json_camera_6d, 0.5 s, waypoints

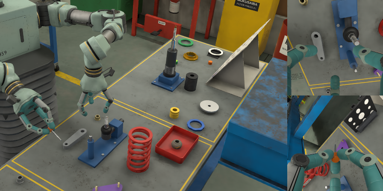R -292 100 1129, 69 71 -15, -54 65 54, 8, tips 0 -11 146, 11 6 146, -10 7 146. L -183 44 1338, -7 81 58, 98 16 -11, 69, tips 0 43 147, 37 -21 147, -37 -21 147. Base. Camera 995, 7 -82 -57
{"right": {"position": [-0.292, 0.100, 1.129], "rotation": [-0.480, 0.289, -0.828, -0.542, 0.645, 0.539], "gripper": 0.008, "thumb": [0.000, -0.011, 0.146], "index": [0.011, 0.006, 0.146], "middle": [-0.010, 0.007, 0.146]}, "left": {"position": [-0.183, 0.044, 1.338], "rotation": [0.183, -0.557, 0.810, 0.981, 0.163, -0.109], "gripper": 0.069, "thumb": [0.000, 0.043, 0.147], "index": [0.037, -0.021, 0.147], "middle": [-0.037, -0.021, 0.147]}, "base": [0.000, 0.000, 0.000]}

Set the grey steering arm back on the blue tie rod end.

{"right": {"position": [-0.292, 0.100, 1.129], "rotation": [-0.480, 0.289, -0.828, -0.542, 0.645, 0.539], "gripper": 0.000, "thumb": [0.000, -0.001, 0.141], "index": [-0.009, -0.002, 0.134], "middle": [0.009, -0.002, 0.134]}, "left": {"position": [-0.256, 0.075, 1.376], "rotation": [0.512, -0.466, 0.721, 0.856, 0.348, -0.383], "gripper": 0.070, "thumb": [0.000, 0.043, 0.147], "index": [0.038, -0.022, 0.147], "middle": [-0.037, -0.022, 0.146]}, "base": [0.000, 0.000, 0.000]}
